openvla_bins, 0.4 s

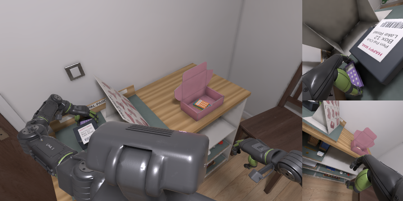R 347 222 685, 7 62 78, -33 -73 60, 40, tips 15 19 124, 24 74 125, 7 74 126, -10 40 66, -22 39 60. L -374 132 1055, 11 75 66, -95 28 -16, 87, tips 15 2 125, 24 -100 125, 6 -100 125, -10 -42 57, -22 -42 51. Base. Camera 785, -12 -75 -66

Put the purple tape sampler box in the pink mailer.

128 128 128 128 128 128 106 128 128 128 128 128 128 128 128 128 128 128 128 128 128 128 125 104 107 128 128 128 193 128 128 128 128 128 128 128 128 128 128 128 128 128 128 128 128 128 128
